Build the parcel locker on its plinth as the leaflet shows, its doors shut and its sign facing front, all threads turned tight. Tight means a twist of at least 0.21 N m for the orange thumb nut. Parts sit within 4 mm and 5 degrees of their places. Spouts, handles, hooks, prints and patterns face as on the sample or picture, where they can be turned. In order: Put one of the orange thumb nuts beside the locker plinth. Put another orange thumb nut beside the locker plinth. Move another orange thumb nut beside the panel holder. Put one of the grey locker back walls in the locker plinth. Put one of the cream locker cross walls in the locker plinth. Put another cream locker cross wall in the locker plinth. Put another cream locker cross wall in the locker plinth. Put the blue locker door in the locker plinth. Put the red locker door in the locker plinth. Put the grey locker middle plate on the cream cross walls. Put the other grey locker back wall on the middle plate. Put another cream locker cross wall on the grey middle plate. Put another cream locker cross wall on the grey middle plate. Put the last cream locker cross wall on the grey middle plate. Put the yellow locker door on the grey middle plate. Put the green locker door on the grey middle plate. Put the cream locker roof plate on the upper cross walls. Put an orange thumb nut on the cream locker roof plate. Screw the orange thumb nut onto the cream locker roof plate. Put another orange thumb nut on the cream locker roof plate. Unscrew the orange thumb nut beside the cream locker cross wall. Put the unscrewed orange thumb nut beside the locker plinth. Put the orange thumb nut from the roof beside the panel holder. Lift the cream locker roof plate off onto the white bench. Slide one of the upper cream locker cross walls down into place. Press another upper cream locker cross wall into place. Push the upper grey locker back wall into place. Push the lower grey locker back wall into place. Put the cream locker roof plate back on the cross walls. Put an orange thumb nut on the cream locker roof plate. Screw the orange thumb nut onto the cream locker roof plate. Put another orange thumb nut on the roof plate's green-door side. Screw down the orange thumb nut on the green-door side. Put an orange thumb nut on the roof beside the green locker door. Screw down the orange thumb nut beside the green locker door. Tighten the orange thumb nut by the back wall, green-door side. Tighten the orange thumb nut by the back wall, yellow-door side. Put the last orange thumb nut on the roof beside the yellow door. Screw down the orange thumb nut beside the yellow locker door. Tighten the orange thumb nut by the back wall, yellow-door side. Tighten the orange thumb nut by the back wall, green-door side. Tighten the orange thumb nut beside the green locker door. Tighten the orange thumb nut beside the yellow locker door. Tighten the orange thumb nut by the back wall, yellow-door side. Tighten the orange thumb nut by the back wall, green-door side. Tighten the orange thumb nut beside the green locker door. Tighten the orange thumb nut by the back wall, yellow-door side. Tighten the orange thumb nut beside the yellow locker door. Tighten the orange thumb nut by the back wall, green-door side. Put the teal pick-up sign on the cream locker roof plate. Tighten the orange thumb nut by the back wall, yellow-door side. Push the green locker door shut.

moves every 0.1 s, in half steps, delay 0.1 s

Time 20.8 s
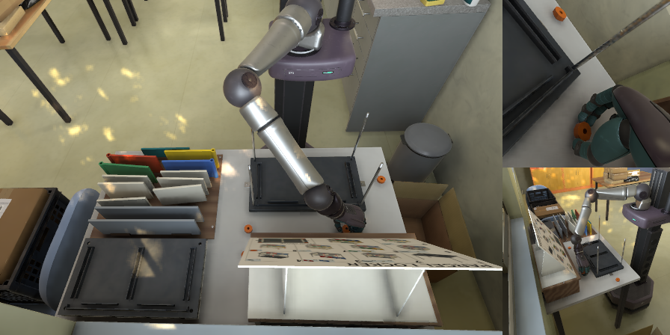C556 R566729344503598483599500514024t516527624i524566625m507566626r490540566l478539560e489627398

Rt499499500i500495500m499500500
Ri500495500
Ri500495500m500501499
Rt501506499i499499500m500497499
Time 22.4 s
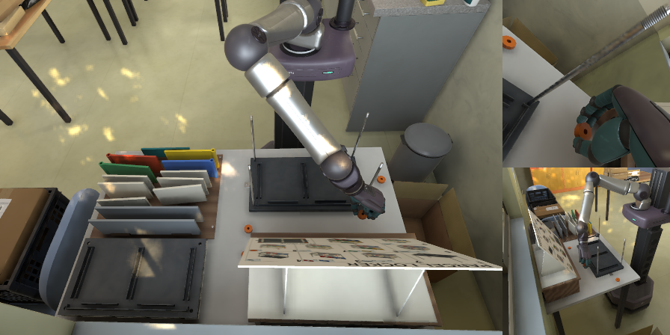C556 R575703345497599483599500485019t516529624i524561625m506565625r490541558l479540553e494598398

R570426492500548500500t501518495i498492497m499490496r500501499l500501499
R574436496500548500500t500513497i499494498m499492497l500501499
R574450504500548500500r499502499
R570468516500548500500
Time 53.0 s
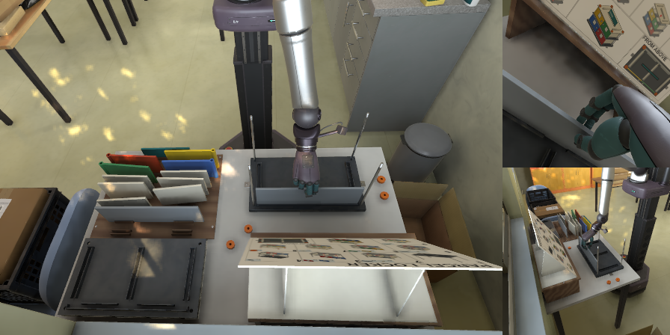C556 R536703366499600496499496400014t515532625i524561626m507561626r490542558l478541552e517568416

R498494502t500500499l500499502
R498472502r500500504l501498504
R496444502r500500502
R492410502r500500502l501499503
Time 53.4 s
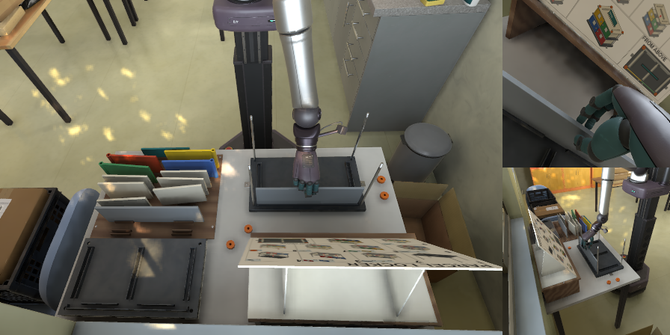C556 R536701366499600496499496400014t515532624i524561626m506561626r490541564l478539557e517565417

R482386502
R466376503r500500502l500500502
R448376505
R426386507
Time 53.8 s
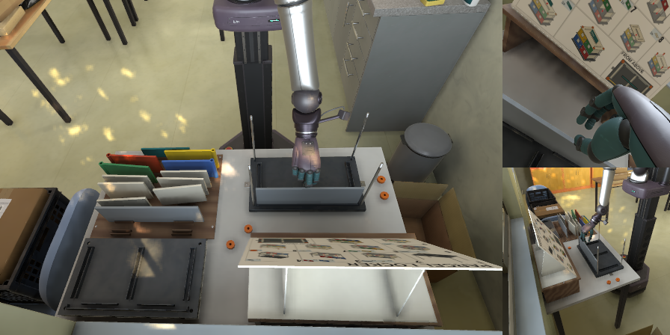C556 R534685366499600496499496400014t515532624i524561626m506561626r490541565l479539559e515552422

R408398508502498500500
R392416510
R380432510502496500500
R372448510502496500500
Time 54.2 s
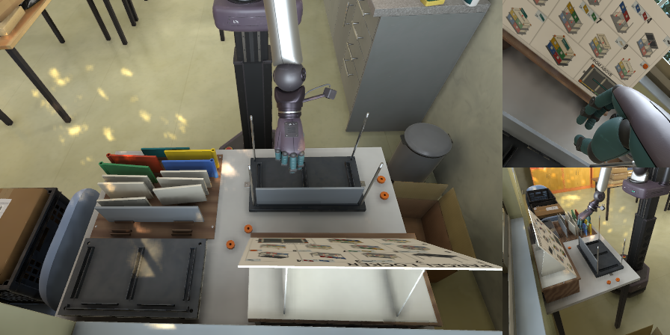C556 R518666368499600496500496400014t515532624i524561626m506561626r490541566l479539560e500533430

R368460509
R366470509502496498500
R364478511
R362484511502498498500
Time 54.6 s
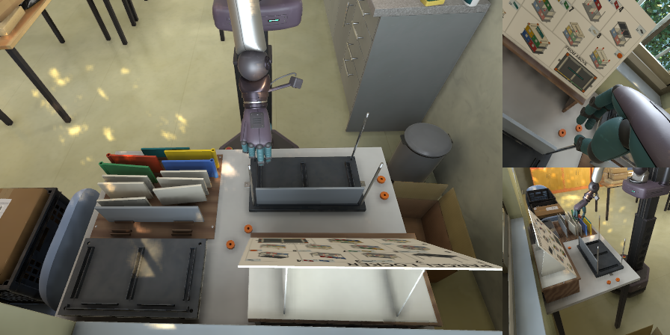C556 R496660369499600497502497400014t515532624i524561626m506561626r490541566l479539560e478529435

R362492511502498500500
R364500511502496500500
R364506511
R366514511502496500500
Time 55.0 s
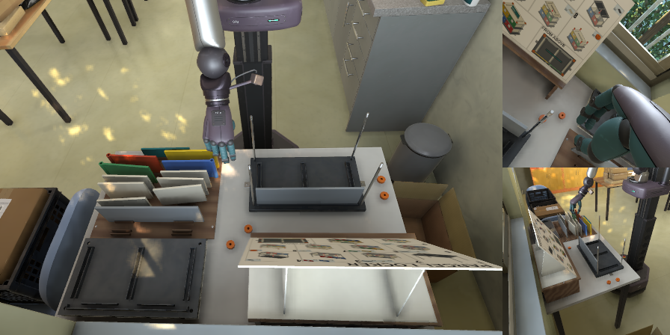C556 R473659370500600499504499400014t515532624i524561626m506561626r490541566l479539560e457531442

R370522510
R376536510502496500500
R384548510
R392562510
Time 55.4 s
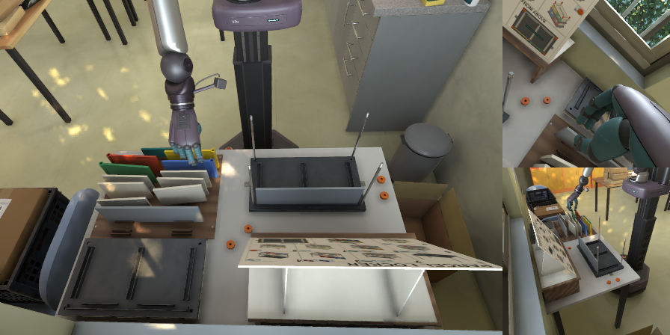C556 R451663372500600500506500400014t515532624i524561626m506561626r490541566l479539560e438540449

R404572508500498500500
R420586508
R436596507
R452604505
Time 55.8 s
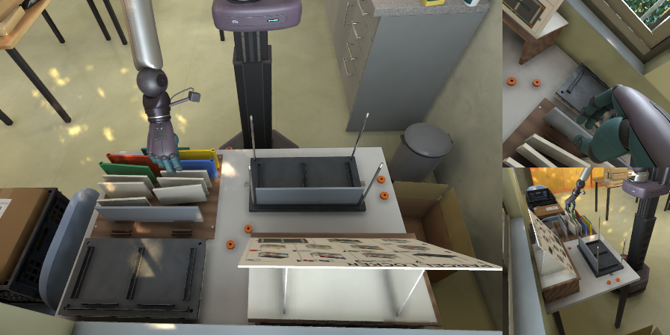C556 R435676373500600500507500400014t515532624i524561626m506561626r490541566l479539560e424556453

R466606503
R478600504
R490588504
R496558504
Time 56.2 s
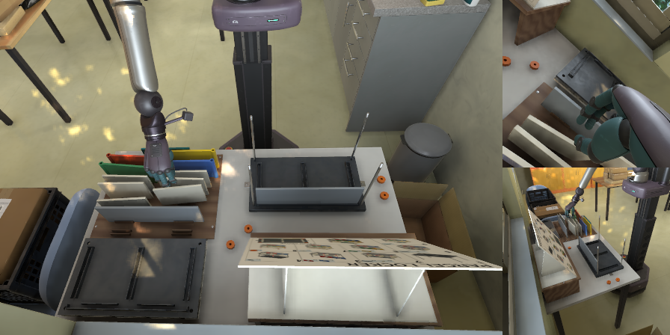C556 R429693373500600500507500400014t515532624i524561626m506561626r490541566l479539560e419573453

hold
R500508502
R502500502
hold
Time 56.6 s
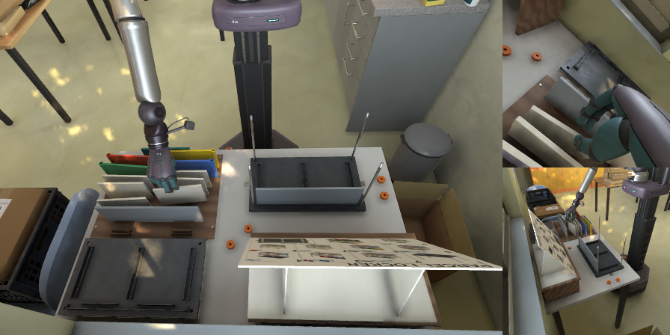C556 R428699373500600500507500400014t515532624i524561626m506561626r490541566l479539560e418576453

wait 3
R504498502
R506496502
hold
hold
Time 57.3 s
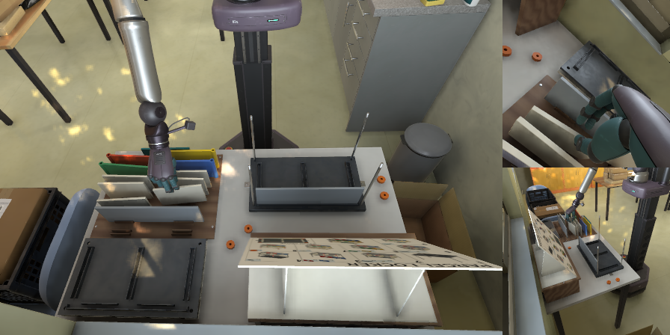C556 R429699373500600500507500400014t515532624i524561626m506561626r490541566l479539560e418576452

hold
R502510500
R502522500500500498500
R502530502
R500528502
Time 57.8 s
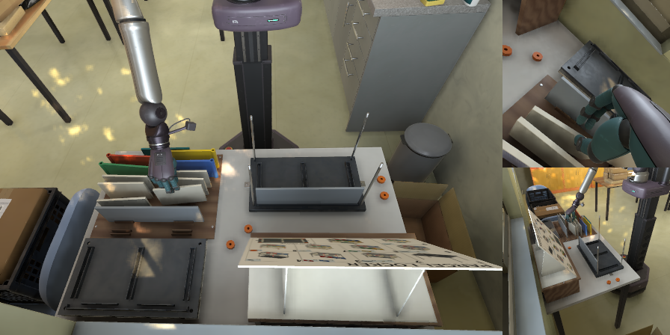C556 R429701373500600500507500400014t515532624i524561626m506561626r490541566l479539560e418579452

R500526502
R500522502
R502516502
hold
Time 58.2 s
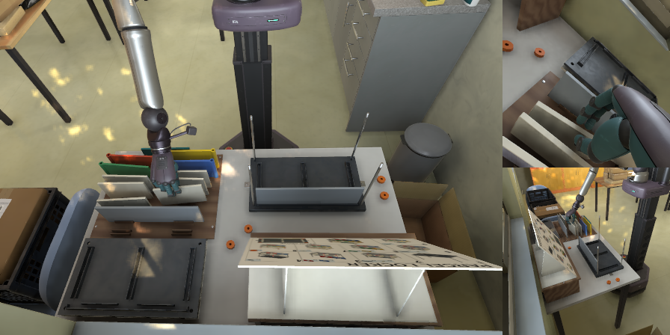C556 R429706373501600500507500400014t515532624i524561626m506561626r490541566l479539560e418583453

hold
hold
Rt500504501i500494500m500495500
hold
Rt500504500i500493499m500494499
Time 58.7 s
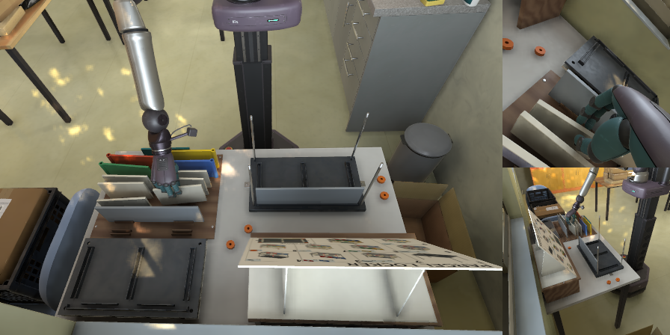C556 R429706373501600500507500400010t515533625i524558626m506559626r490541566l479539560e418583453

Rt500506499i500493499m500494499
Rt500502500i500498500m500495500
Rt500504499i499498499m500499500
Rt501509497i498497498m500499498r500500498l500500499
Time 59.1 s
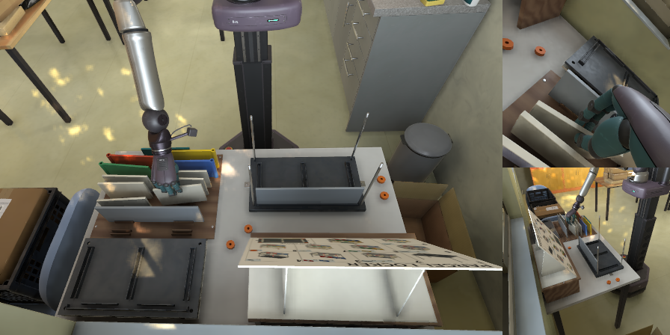C556 R429706373501600500507500400005t515534625i525554626m507554626r490541566l479539560e418583453

Rt501515495i498494497m499497497r500500497l501500497
R502494502t501515495i498493497m499495497
R502470502i498492497m499494497r500500497l501501497
R502438502r500500497l501501497
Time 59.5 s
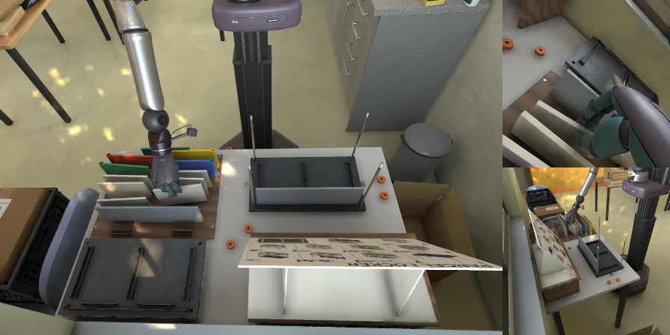C556 R429706373501600500507500400003t515537624i524554625m506555625r490541564l479539557e418582453

R502402500
R508376502r500500497l500500498
R516362502
R528358505r500500497l500500498
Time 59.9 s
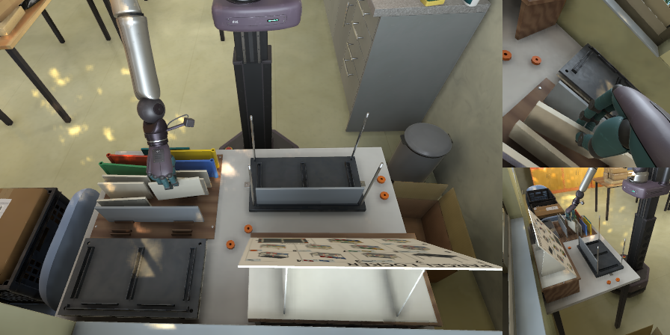C556 R429693373501600500507500400003t515537624i523554625m506555625r490541561l479540555e419571453

R544362507
R558366509
R574374509500498500500r500501498l500501499
R588384510500494500500
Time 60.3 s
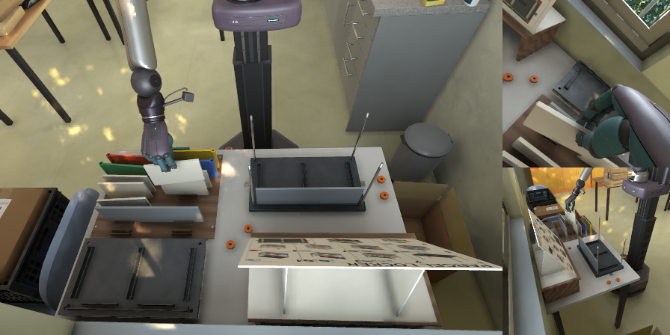C556 R437667374500600500507500400003t514537624i523554625m506555625r490540558l479540553e429544456

R600400512500480500500
R608412512500464500500r499501499l500501499
R614426514500454500500
R620434514500450500500e514474520
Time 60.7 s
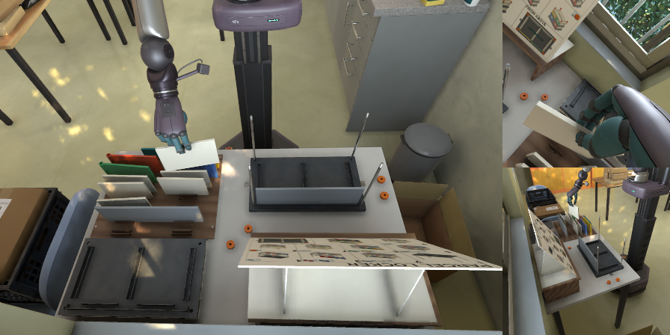C556 R453650376500600500520500402003t514537624i523554625m506555625r490542557l478541551e436532461

R630444516500450500500
R636452515500450500500
R640460517500452498500
R642468517500454498500
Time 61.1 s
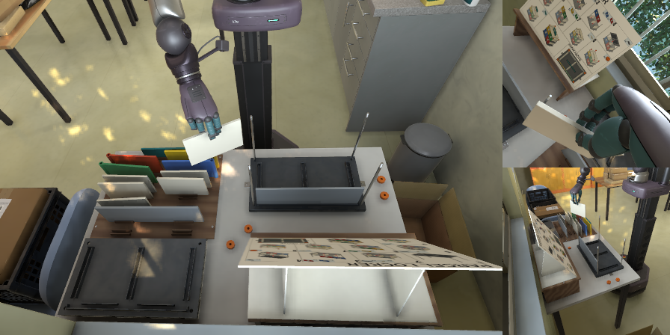C556 R475641378500600500547500412003t514537624i523554625m506555625r490542556l478542551e440528461

R642476517500456498500
R644480517500456500500
R644486517500456500500
R644490517500458500500
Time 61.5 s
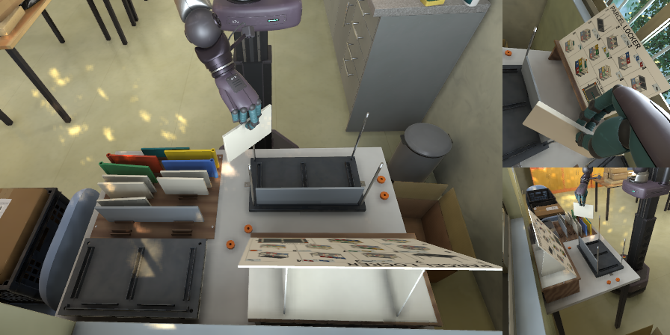C556 R499637380500600500568500427003t514537624i523554625m506555625r490542556l478542551e445528455

R642496517500458500500
R642500517500456500500
R640506517500456500500
R638514517500454498500
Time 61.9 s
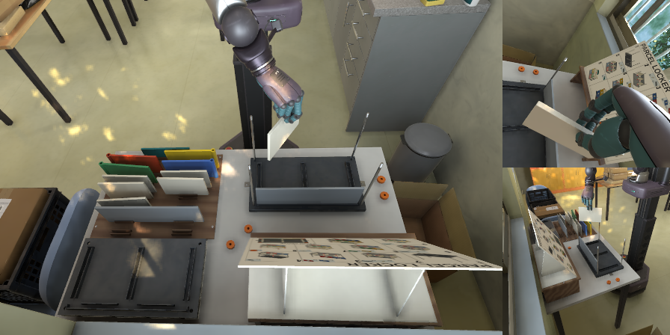C556 R523637382500600500584500446003t514537624i523554625m506555625r490542556l478542551e453530445

R634522517500454498500
R632530518500452498500
R626540516500450500500
R620548516500450500500
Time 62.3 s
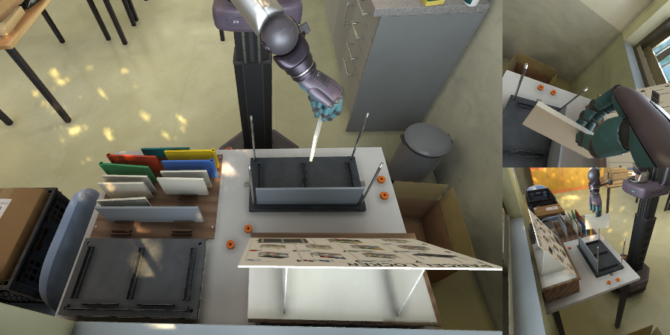C556 R546641385500600500596500471003t514537624i523554625m506555625r490542556l478542551e462540431

R610560514500458500500
R602570514498468498500
R590584514
R578594511
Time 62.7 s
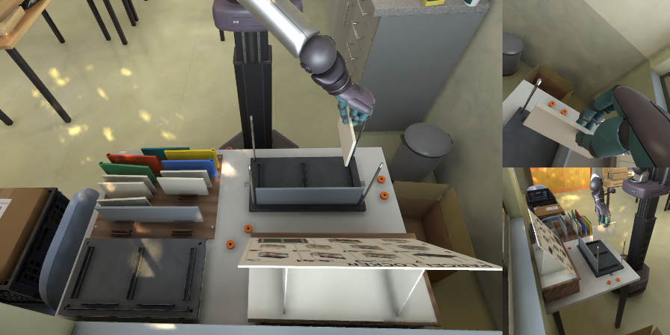C556 R565652387500600500600500495003t514537624i523554625m506555625r490542556l478542551e474553420

R562602509500498500500
R550608507
R536612507
R524616506
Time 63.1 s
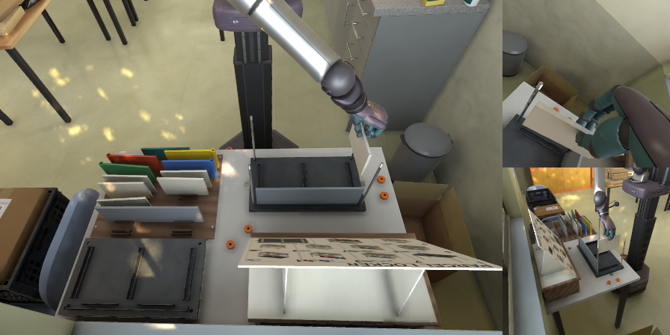C556 R576669388500600501600500497003t514537624i523554625m506555625r490542556l478542551e485566414

R514616504
R506612504
R500598504
R498580502
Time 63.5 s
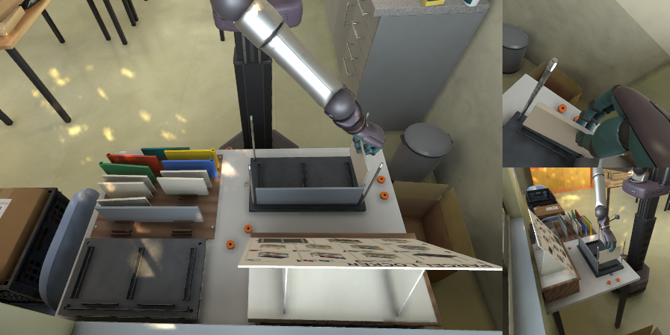C556 R578689388500600501600500497003t514537624i523554625m506555625r490542556l478542551e489581411

R498548502
hold
hold
hold
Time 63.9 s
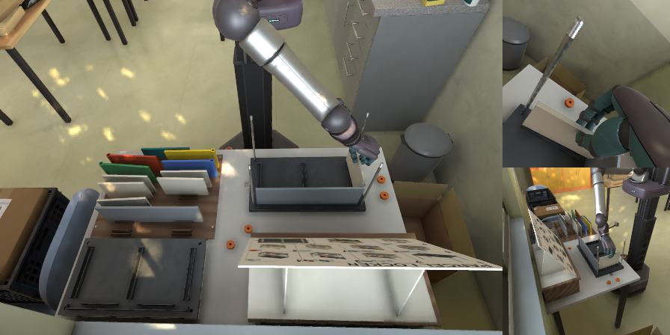C556 R578698388500600500600500497003t514537624i523554625m506555625r490542556l478542551e490587410

hold
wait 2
R496498502
hold
hold
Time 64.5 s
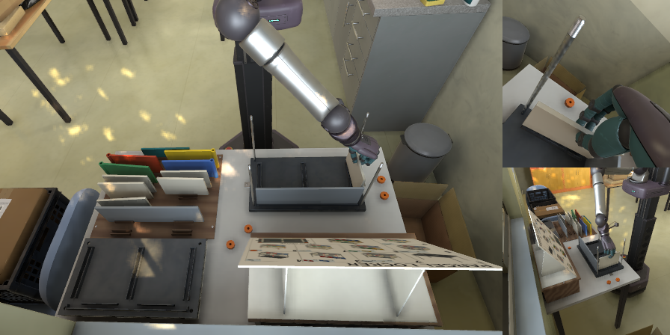C556 R578698388500600500600500497003t514537624i523554625m506555625r490542556l478542551e490587410

hold
R498496502
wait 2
R498500496500502498500t502513496i499493498r500501499
R498502490502506498500
R498502488
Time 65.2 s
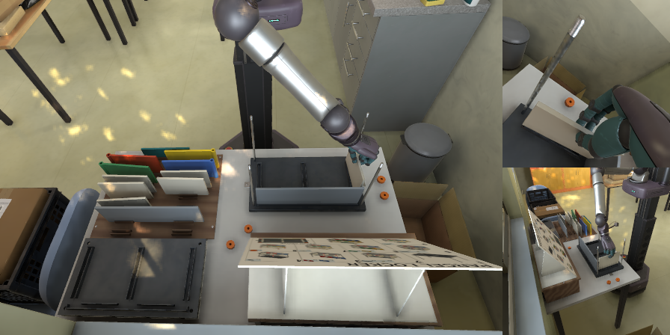C556 R578698388500600500600500496003t515537624i524554626m506555625r490542556l478542551e489587410

R500502490502506498500
R500504496
R498508500500502500500
R498512502
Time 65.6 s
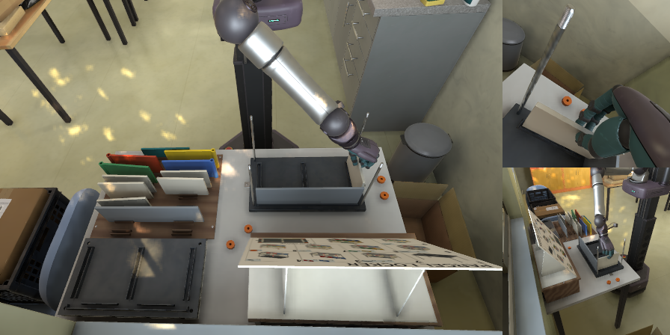C556 R578698386501600502600499493003t515537625i524554626m506555625r490543556l478542551e489589410

R498514502
R498516502
R498516502
hold
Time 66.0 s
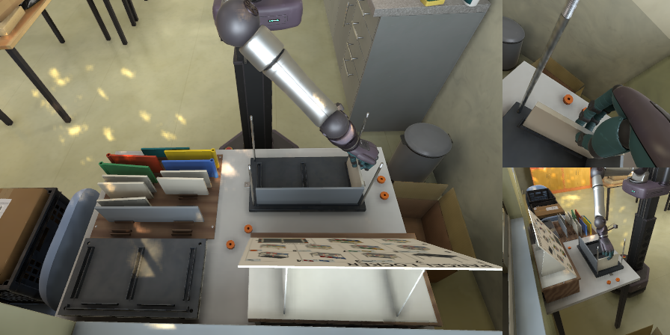C556 R578701386501600502600499493003t515537625i524554626m506555625r490543556l478542551e490591410

hold
R498500502
hold
hold
hold
